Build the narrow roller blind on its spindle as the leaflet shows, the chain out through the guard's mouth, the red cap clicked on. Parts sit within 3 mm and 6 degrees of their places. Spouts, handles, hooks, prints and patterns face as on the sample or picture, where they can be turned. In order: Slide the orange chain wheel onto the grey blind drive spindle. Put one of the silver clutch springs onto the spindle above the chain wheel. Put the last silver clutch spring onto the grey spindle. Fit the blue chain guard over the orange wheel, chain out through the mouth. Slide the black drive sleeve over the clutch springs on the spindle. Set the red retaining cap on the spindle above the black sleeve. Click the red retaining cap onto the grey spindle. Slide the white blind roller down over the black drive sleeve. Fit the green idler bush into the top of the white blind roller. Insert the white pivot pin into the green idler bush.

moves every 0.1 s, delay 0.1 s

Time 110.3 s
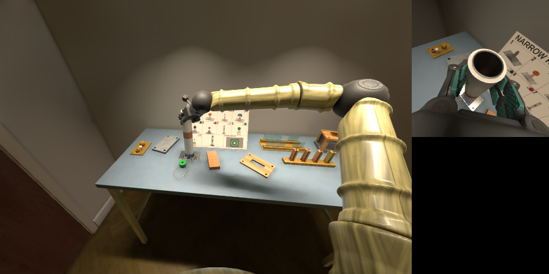C534 R476583420461564566586500551053e614533352 E489534

hold
R500505500
R500501500498500499517
hold
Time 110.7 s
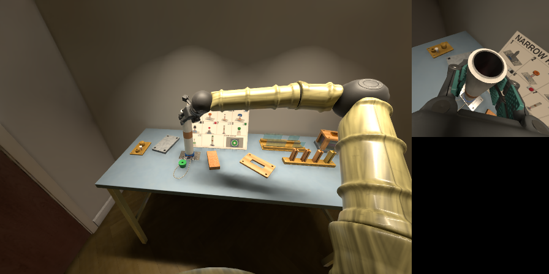C534 R476583419461564566586500551053e615533351 E489534

R500500499
R500499498500500499500
hold
R499501500
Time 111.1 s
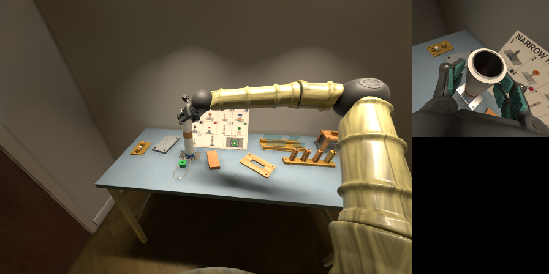C534 R476583419461565565586500551070e614532351 E489534

hold
hold
hold
R502498496
R505497491
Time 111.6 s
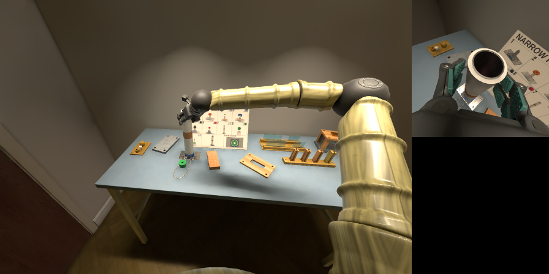C534 R476583419462565565586500551070e614532351 E489534

R510494482
R513493475
R513501468499501500500
R508512466498502499500e510503495
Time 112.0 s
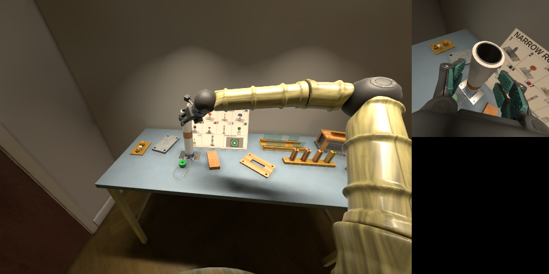C534 R480581412461565565586500551070e619531347 E489534

R497528474498503499500e497508506
R487541483498503499500e484511515
R482548488498503498500e476513520
R481548488498503499500
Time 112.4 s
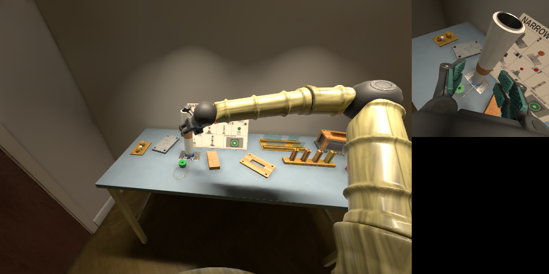C534 R480592400464567565588500548070e618534349 E489534

R482546488498503499500
R484545489498503499500
R485544492498503499500
R486542496498502499500
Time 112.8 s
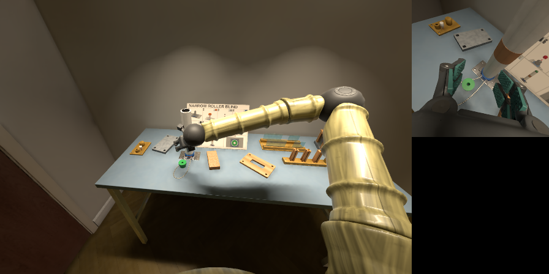C534 R472612396469570565590500543070e607540358 E489534

R490534501
R494525503
R497515503
R498509503e499510503
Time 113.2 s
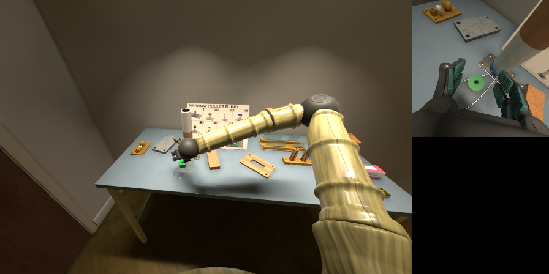C534 R468627395471571564591500542070e599548363 E489534

R499505502
R500503501
hold
hold
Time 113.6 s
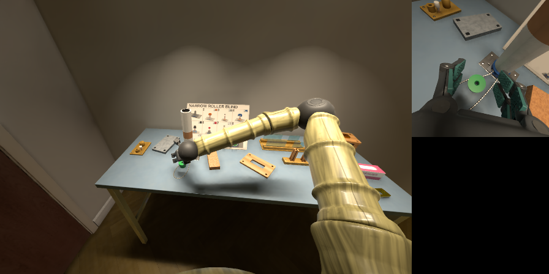C534 R467631396471571564591500542070e598551364 E489534

hold
R499503501
R499508502
R498513503
R498515505
